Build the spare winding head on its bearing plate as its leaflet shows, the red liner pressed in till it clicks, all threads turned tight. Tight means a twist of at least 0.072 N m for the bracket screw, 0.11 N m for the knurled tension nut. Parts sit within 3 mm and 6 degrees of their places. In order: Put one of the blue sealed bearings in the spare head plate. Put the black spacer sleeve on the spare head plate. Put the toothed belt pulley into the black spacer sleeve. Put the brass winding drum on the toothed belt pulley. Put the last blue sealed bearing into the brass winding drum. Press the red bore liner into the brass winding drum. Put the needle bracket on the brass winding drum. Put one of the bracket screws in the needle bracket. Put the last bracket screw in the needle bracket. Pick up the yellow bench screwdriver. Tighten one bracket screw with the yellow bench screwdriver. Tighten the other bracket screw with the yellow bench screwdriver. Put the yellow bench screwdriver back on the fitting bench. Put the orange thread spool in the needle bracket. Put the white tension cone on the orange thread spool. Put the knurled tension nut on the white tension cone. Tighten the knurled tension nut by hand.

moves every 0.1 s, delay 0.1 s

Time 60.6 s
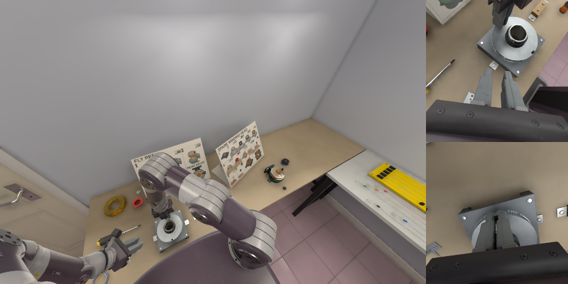C544 R437707321500600500592500539008e461585309 L416690289534580550583500444020e400575257

R498499499500496501500
hold
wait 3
L501500500
L502500501
hold
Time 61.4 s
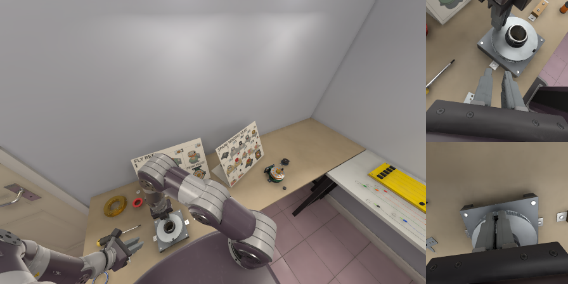C544 R437707321500600500590500543008e461585309 L416691289534580550583499444020e400576258

hold
hold
R502499501500504501500
R503499501500506501512
R503499501500505500500
hold
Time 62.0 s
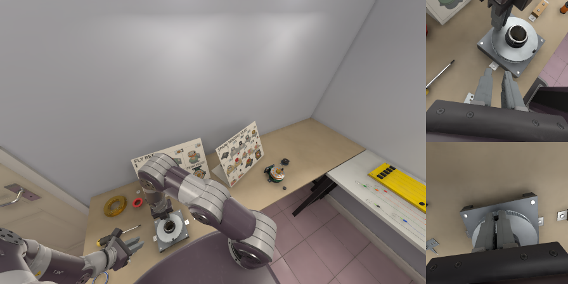C544 R437707321500600500592500539020e461585309 L417691289534580550583499444020e401576258

hold
R502498500
R502490500
R502481500500502501500 L501499500500501501503
R507477501501511501500 L498500502499506504500
